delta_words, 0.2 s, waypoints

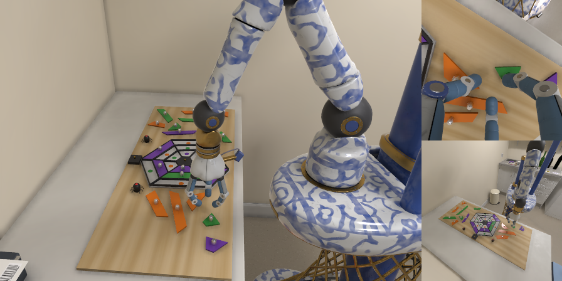R 1 611 714, 0 100 1, -8 1 -100, 33, tips 0 -24 147, 21 12 146, -21 12 147. Base. Camera 675, 1 51 86, 100 -2 0

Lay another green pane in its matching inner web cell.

R right 10 down 3 near 25 tipaway 0 open 1t500500500i500501500m501499500
